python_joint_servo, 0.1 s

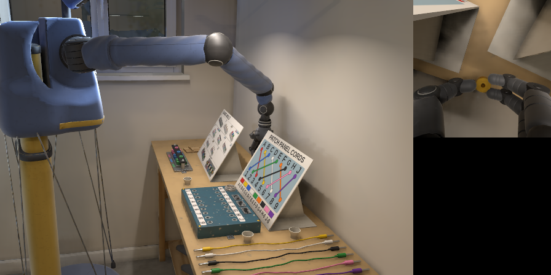R joints 99 46 -125 82 -63 9 34, 840 -467 948, 0 0 -100, -5 100 0, 20, tips 0 -22 158, 15 20 160, -15 20 159. Torso joints 844. Base. Camera -225 -1920 1566, 45 85 -27, 89 -46 2
arm.servo_j([1.731, 0.805, -2.173, 1.438, -1.103, 0.162, 0.585])
arm.gripper.move(0.020)
arm.move_thumb(0.000, -0.022, 0.158)
arm.move_index(0.015, 0.020, 0.160)
arm.move_middle(-0.015, 0.020, 0.159)
torso.move(0.844)
base.move(0.000, 0.000, 0.000)

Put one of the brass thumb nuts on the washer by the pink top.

arm.servo_j([1.772, 0.799, -2.175, 1.456, -1.135, 0.183, 0.602])
arm.gripper.move(0.005)
arm.move_thumb(0.000, -0.018, 0.156)
arm.move_index(0.015, 0.015, 0.158)
arm.move_middle(-0.015, 0.015, 0.157)
torso.move(0.840)
